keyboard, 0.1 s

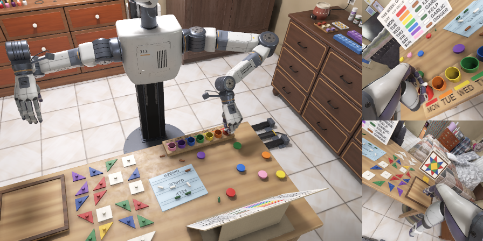R -531 747 798, 0 100 0, 27 0 -96, 96, tips 15 -12 123, 21 106 124, 4 106 125, -13 107 122, -28 104 102. L 229 977 910, 0 100 -1, -35 1 94, 0, tips 17 -36 106, 18 -57 108, 6 -43 67, -10 -41 60, -21 -40 54. Base. Camera 1025, 1 71 71, 100 -1 0

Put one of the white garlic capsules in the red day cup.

L> d1 f4 w1
